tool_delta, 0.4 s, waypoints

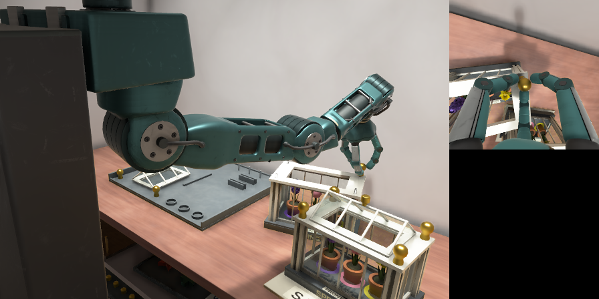R 392 387 961, 27 96 8, 51 -8 -85, 25, tips 0 -20 152, 19 11 152, -18 11 152. Base. Camera 573, 1 34 94, 100 -2 0

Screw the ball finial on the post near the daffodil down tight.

R500500499509502471502t500498500i500500500m499500500 B500500500
